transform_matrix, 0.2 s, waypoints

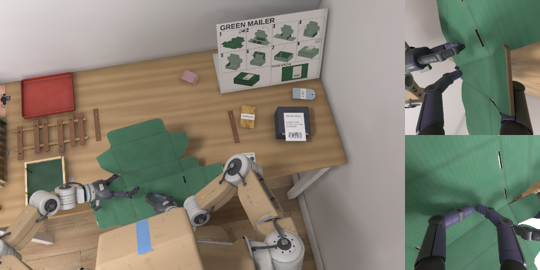R 323 41 21, 64 37 -67, 4 86 51, 4, tips 0 -6 138, 0 14 146. L 365 111 76, 15 -86 -50, 78 41 -47, 41, tips 0 29 146, 0 -28 146. Base. Camera 9 -77 1438, 34 -7 -94, -18 -98 0
right matrix: -0.769 0.044 0.637 0.323 0.358 0.856 0.373 0.041 -0.529 0.515 -0.674 0.021; gripper: 0.004; thumb: 0.000 -0.006 0.138; index: 0.000 0.014 0.146
left matrix: -0.606 0.782 0.146 0.365 0.319 0.407 -0.856 0.111 -0.729 -0.472 -0.496 0.076; gripper: 0.041; thumb: 0.000 0.029 0.146; index: 0.000 -0.028 0.146
base: 0.000 0.000 0.000

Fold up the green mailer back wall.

right matrix: -0.761 0.044 0.647 0.334 0.359 0.859 0.365 0.040 -0.540 0.510 -0.670 0.016; gripper: 0.020; thumb: 0.000 -0.021 0.146
left matrix: -0.651 0.733 0.198 0.348 0.254 0.456 -0.853 0.108 -0.715 -0.505 -0.483 0.064; gripper: 0.026; thumb: 0.000 0.024 0.145
